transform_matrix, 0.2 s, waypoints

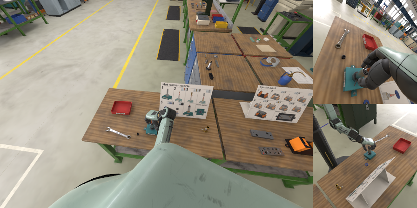R 306 -445 106, 0 0 -100, 98 -18 0, 38, tips 19 26 149, 30 83 150, 8 83 150, -13 48 80. Base. Head -62 52. Camera 65 -67 926, 29 -54 -79, -88 -47 0
matrix: 0.181 0.984 0.000 0.306 0.984 -0.181 0.003 -0.445 0.003 -0.001 -1.000 0.106; gripper: 0.038; thumb: 0.019 0.026 0.149; index: 0.030 0.083 0.150; middle: 0.008 0.083 0.150; ring: -0.013 0.048 0.080
base: 0.000 0.000 0.000
head: -1.083 0.906

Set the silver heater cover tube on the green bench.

matrix: 0.187 0.982 -0.002 0.306 0.982 -0.187 0.003 -0.446 0.003 -0.002 -1.000 0.107; gripper: 0.031; thumb: 0.019 0.030 0.149; index: 0.030 0.078 0.150; middle: 0.008 0.079 0.150; ring: -0.013 0.049 0.080
head: -1.076 0.907
